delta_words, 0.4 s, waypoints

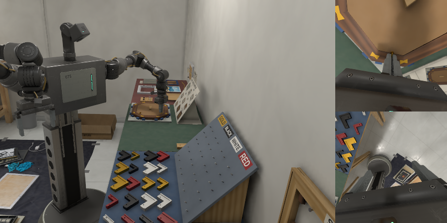R -485 470 953, 0 100 0, -67 0 -74, 110. L -17 779 1973, 0 100 0, 68 0 74, 3. Base. Camera 1643, 2 37 93, 100 -5 0

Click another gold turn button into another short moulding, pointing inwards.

R left 1 tipaway 0 L left 1 down 4 close 3 B500500500
